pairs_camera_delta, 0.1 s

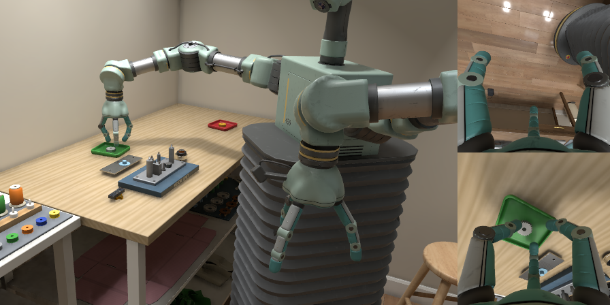R -408 -47 1505, -6 93 35, 96 15 -23, 46, tips 0 -31 147, 27 16 146, -27 16 147. L 128 153 694, -6 93 35, -29 -35 89, 142, tips 0 82 147, 71 -41 147, -71 -41 147. Base. Camera 555, 6 -93 -35

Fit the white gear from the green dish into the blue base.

R: position x=-15 y=+8 z=-12 rotation rx=+0.0 ry=-0.4 rz=+0.1 grip=+1 thumb thumb_x=+0 thumb_y=+0 thumb_z=+0 index index_x=+0 index_y=+0 index_z=+0 middle middle_x=+0 middle_y=+0 middle_z=+0 | L: position x=+0 y=+0 z=+0 rotation rx=+0.1 ry=+0.0 rz=+0.0 | base forward=+0 left=+0 turn_left=+0.0
